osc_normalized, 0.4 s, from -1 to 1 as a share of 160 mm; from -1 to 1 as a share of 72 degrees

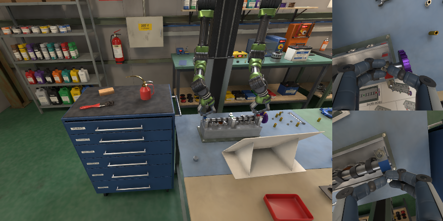R 484 -265 156, 0 -2 -100, -23 -97 2, 0, tips 0 -10 126, 12 4 128, -12 10 131. L 488 109 155, 0 -1 -100, 35 94 -1, 1, tips 0 8 128, 12 -12 131, -12 -9 130. Base. Camera 1364 -581 802, -83 4 -56, 6 100 -2

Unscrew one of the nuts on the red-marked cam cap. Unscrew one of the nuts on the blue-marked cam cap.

[-0.013, -0.009, -0.009, 0.005, 0.003, 0.559, 1.00, 0.000, 0.000, 0.000, 0.000, 0.000, 0.000, 0.000, 0.000, 0.000, -0.020, -0.015, -0.012, 0.003, 0.001, 0.566, 1.00, 0.000, 0.000, 0.000, 0.000, 0.000, 0.000, 0.000, 0.000, 0.000, 0.001, 0.000, 0.001]
